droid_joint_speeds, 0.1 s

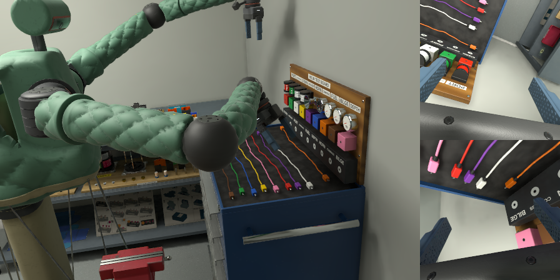R joints 86 51 -89 114 -128 105 -67, 787 -317 144, 36 -50 -79, 81 58 0, 110. L joints 118 31 -102 74 112 -98 43, 901 178 440, 0 0 -100, 0 100 0, 110. Torso joints 759. Camera 293 -1282 587, 22 90 -37, 96 -28 -10

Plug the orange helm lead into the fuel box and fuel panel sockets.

[-0.03, -0.04, 0.00, -0.09, 0.01, 0.06, 0.11, 0.36, 0.02, 0.08, -0.04, 0.25, -0.19, 0.26, 0.38, 0.36, 0.000]
